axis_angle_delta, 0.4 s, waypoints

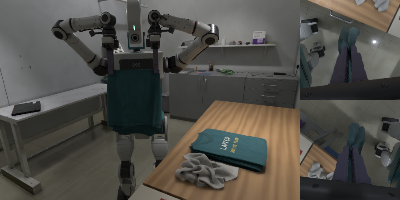R 330 -112 422, 14 0 -99, -99 0 -14, 7. L 328 117 421, 15 1 -99, 99 0 15, 7. Base. Camera 1310 115 554, -96 -3 -28, -3 100 -4

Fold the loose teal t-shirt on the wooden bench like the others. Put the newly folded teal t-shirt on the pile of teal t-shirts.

right position: 0.0 0.1 0.1; gripper: 0.7
left position: 0.0 0.0 0.0; gripper: 0.4
base: 3.8 0.5 13.0
